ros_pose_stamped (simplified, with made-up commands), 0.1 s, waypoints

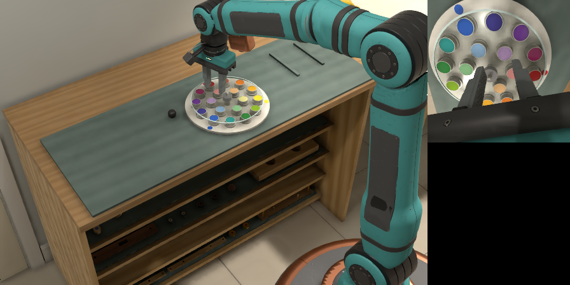R 630 206 92, 0 0 -100, 85 52 0, 38. Camera -590 687 1123, 68 -26 -69, -38 -93 -2
pose: {position: {x: 0.6305, y: 0.2062, z: 0.0920}, orientation: {x: 0.488, y: 0.873, z: -0.001, w: 0.002}}
gripper: {position: 0.0384}

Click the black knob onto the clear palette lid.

pose: {position: {x: 0.6409, y: 0.2477, z: 0.0934}, orientation: {x: 0.485, y: 0.874, z: 0.002, w: 0.000}}
